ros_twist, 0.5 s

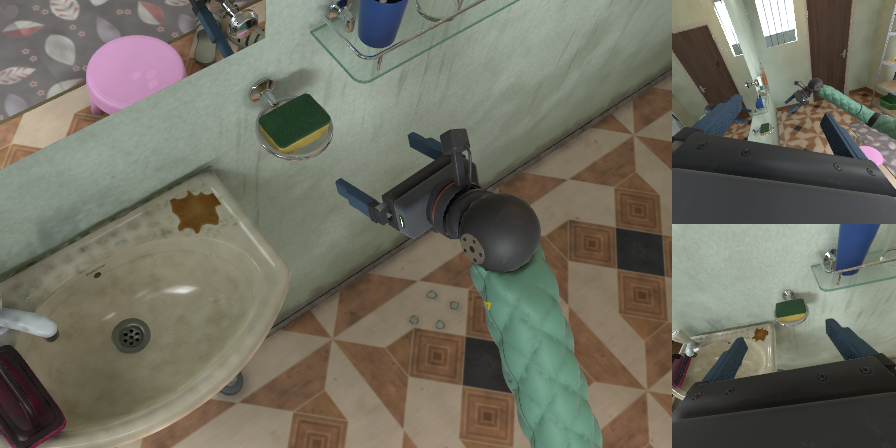R 808 -293 1197, 62 64 -46, 73 -69 2, 110. L 468 72 1486, 64 -77 -7, -72 -56 -42, 110. Camera 198 -238 2083, 50 -1 -87, 14 -99 9

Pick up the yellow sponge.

right_twist: {linear: {x: 0.144, y: 0.118, z: -0.134}, angular: {x: -0.21, y: 0.26, z: -0.05}}
right_gripper: {position: 0.110}
left_twist: {linear: {x: 0.000, y: 0.002, z: 0.000}, angular: {x: 0.00, y: 0.00, z: 0.00}}
left_gripper: {position: 0.110}
